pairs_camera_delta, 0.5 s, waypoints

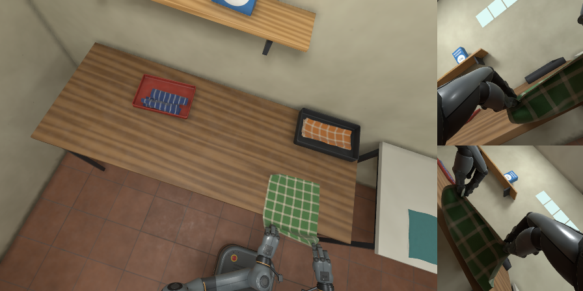R 439 462 986, 17 -54 82, -17 -84 -52, 0, tips 18 38 125, 24 53 126, 6 48 124, -14 43 57. L 251 389 1010, 22 -37 90, -26 87 42, 0, tips 17 -39 125, 24 -52 125, 6 -50 125, -14 -42 56. Base. Camera 1146, 11 -33 -94

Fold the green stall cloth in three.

R: position x=-10 y=+31 z=+30 rotation rx=-1.5 ry=-0.6 rz=+0.0 thumb thumb_x=+0 thumb_y=+16 thumb_z=-5 index index_x=-1 index_y=-11 index_z=-4 middle middle_x=+0 middle_y=-5 middle_z=-2 ring ring_x=+0 ring_y=-1 ring_z=+1 | L: position x=-9 y=+22 z=+18 rotation rx=+0.8 ry=+0.3 rz=-0.4 thumb thumb_x=+1 thumb_y=-15 thumb_z=-5 index index_x=-1 index_y=+9 index_z=-3 middle middle_x=+0 middle_y=+5 middle_z=-2 ring ring_x=+0 ring_y=+1 ring_z=+0 | base forward=+0 left=+0 turn_left=+0.0
